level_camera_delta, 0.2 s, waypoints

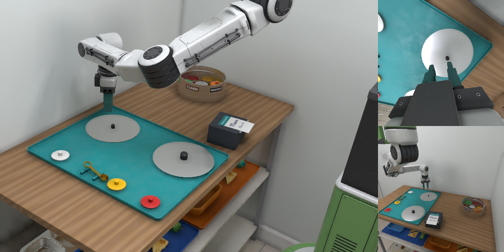R -207 783 1440, 0 100 0, -7 0 100, 32. Base. Camera 893, 5 50 86, 100 -10 0

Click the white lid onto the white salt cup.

R467501453500500500500 B500500500
